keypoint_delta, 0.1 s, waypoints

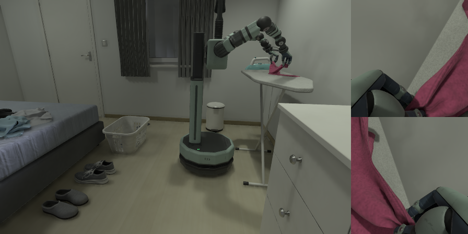R 867 107 1601, 1 100 0, 93 -1 35, 1, tips 11 28 106, 17 43 106, 1 40 107, -11 38 102. L 906 104 1871, 0 100 -1, -91 0 41, 0, tips 12 -26 105, 16 -39 104, 4 -38 106, -11 -39 103. Base. Camera 1066, 0 32 95, 100 0 0

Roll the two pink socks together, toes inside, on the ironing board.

R518537498504501500496501497t503521493i500491497m502493497r500501500 L521538499505500497497500500t501484495i501507498m500504498r500499500 B500500500
